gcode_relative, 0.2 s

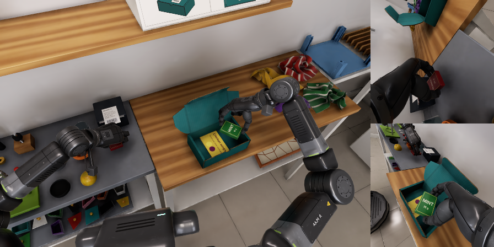R 495 -310 151, -19 16 -97, 64 76 0, 64, tips 15 7 124, 23 86 125, 6 86 125, -10 43 56, -22 42 51. L 556 124 59, 42 12 -90, -28 96 0, 45, tips 15 -15 124, 24 -75 125, 7 -75 125, -10 -42 57, -22 -41 51. Base. Camera 44 -50 833, 58 -11 -81, -17 -99 1

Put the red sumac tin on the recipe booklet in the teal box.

T1 G91 G1 X0.0 Y0.0 Z0.0 A0.0 B0.0 C0.0 S49.3
T2 G91 G1 X-2.5 Y-0.7 Z5.8 A0.0 B0.0 C0.0 S29.7
